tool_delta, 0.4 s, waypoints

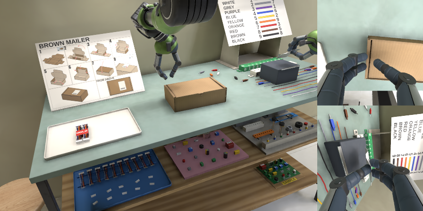R 549 291 960, -27 48 83, -15 -88 45, 0, tips 0 -5 144, 12 7 146, -12 7 145. L 12 318 864, 0 100 0, 97 0 25, 12, tips 0 15 145, 12 -14 146, -12 -14 147. Base. Camera 443, -4 47 88, 100 8 0

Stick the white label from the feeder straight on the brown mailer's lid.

R590542534507497501500t500512494i500489494m500489495 L500500500500500500499t500500500i500500500m500500500 B500500500
